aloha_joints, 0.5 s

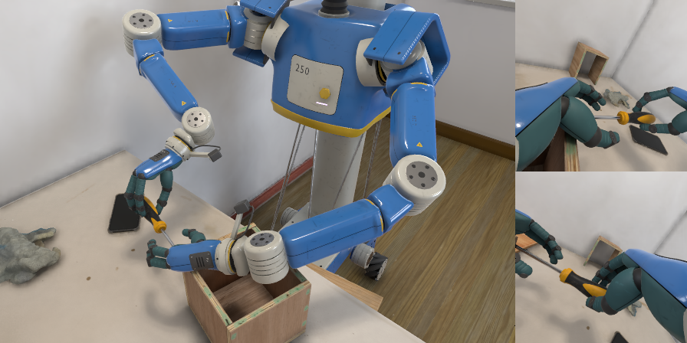R joints 83 53 -97 113 16 -73 125, 640 -101 866, 47 12 -88, 86 -29 42, 24, tips 16 23 125, 25 61 126, 7 63 126. L joints 54 38 -55 66 137 -37 -3, 670 6 859, -28 -88 -38, -95 31 -1, 55, tips 15 -11 124, 24 -82 125, 6 -82 125. Torso joints 516. Base. Camera 1004 482 1443, -64 -49 -59, -61 79 0
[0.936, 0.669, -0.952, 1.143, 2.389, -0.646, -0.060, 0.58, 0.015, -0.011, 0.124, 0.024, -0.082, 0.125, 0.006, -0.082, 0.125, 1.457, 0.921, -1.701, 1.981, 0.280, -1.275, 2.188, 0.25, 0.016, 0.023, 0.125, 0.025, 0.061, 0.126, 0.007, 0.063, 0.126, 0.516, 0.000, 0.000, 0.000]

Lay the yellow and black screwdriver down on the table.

[0.914, 0.649, -0.931, 1.117, 2.411, -0.665, -0.080, 0.57, 0.015, -0.011, 0.124, 0.023, -0.081, 0.126, 0.006, -0.081, 0.126, 1.453, 0.933, -1.704, 1.989, 0.268, -1.274, 2.186, 0.09, 0.018, 0.045, 0.119, 0.022, 0.050, 0.122, 0.006, 0.055, 0.122, 0.516, 0.000, 0.000, 0.000]
